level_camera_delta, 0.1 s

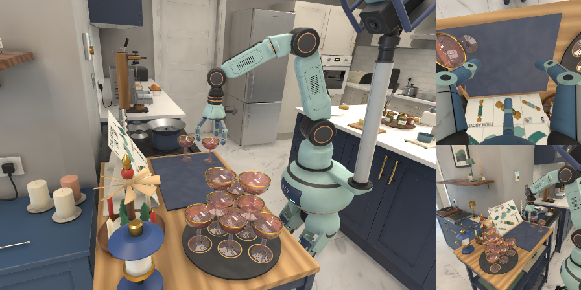R 0 387 1017, -1 100 -1, -26 -1 -97, 103, tips 0 -60 147, 51 29 147, -51 30 147. Base. Camera 585, 2 38 92, 100 -6 0

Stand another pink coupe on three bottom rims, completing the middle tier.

R497517551501499500501t500500500i500500500m499500500
